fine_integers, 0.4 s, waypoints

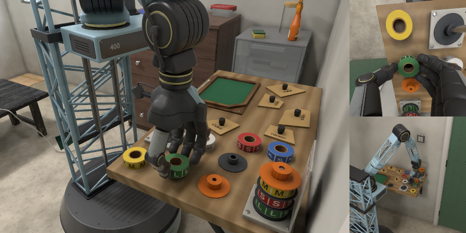R 551 -203 40, -1 0 -100, -10 100 0, 53, tips 0 -37 175, 30 33 177, 0 39 178, -30 33 177. Camera 834 -524 400, -57 64 -51, 75 66 0
55063,-20325,3980,1518,-31269,-29,5256,0,-3663,17533,3034,3275,17700,0,3923,17833,-3034,3275,17700

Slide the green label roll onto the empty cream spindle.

52319,-18154,11400,1503,-31271,-31,3820,0,-3447,17536,3034,3298,17806,0,3256,17754,-3034,3298,17806
